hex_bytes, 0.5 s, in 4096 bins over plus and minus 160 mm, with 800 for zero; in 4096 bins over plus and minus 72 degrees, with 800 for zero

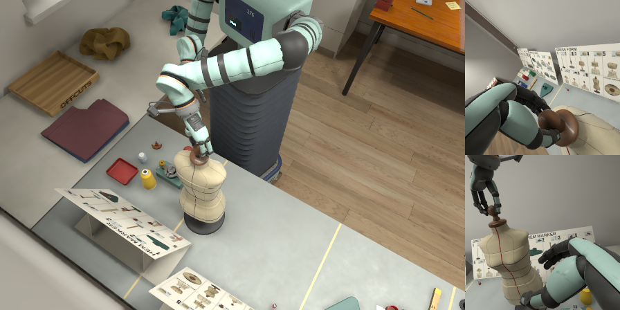R -93 861 737, 54 56 -63, -76 0 -66, 50, tips 13 8 105, 17 71 105, 3 70 105. L -66 778 507, 0 100 0, -68 0 74, 27, tips 13 -19 104, 20 -58 105, 6 -59 105. Base. Camera 1263, 3 85 53, 100 -3 0

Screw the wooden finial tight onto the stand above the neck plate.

7FC8027FA80080080060A8008008008008008008008008008047FC8077FF7FF974EAD83767174F7ED8BF7B57F18B87B2800800800
